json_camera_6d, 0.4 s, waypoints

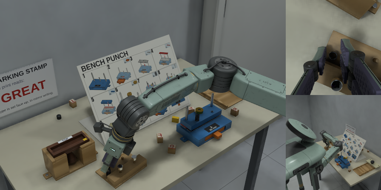R -111 217 1124, -34 70 63, 37 -51 77, 22. Base. Camera 1657, -1 -83 -55
{"arm": {"position": [-0.111, 0.217, 1.124], "rotation": [-0.863, -0.499, 0.080, 0.370, -0.515, 0.773], "gripper": 0.022}, "base": [0.000, 0.000, 0.000]}

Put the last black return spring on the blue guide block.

{"arm": {"position": [-0.111, 0.231, 1.134], "rotation": [-0.862, -0.498, 0.091, 0.379, -0.515, 0.769], "gripper": 0.022}, "base": [0.000, 0.001, 0.000]}
